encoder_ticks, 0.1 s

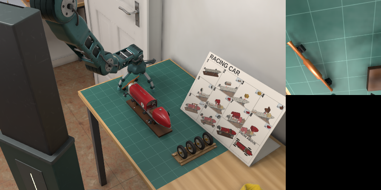R joints 2 24 53 22 -42 144, 564 10 19, 0 0 -100, -93 -37 0, 148, tips 0 -99 143, 85 49 143, -86 50 143. Torso joints 785. Base. Camera -577 -641 997, 69 37 -62, 47 -88 -2
2072,2322,2652,2302,1571,3691,148,0,-99,143,85,49,143,-86,50,143,785,0,0,2048

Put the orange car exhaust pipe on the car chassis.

2072,2325,2639,2307,1583,3684,148,0,-97,144,84,48,144,-84,49,145,785,0,0,2048
